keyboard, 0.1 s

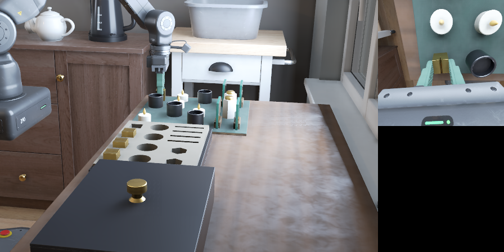R -89 420 1615, 0 100 0, -4 0 -100, 29. Base. Camera 464, 0 32 95, 100 -1 0

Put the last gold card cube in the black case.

> r5 x4
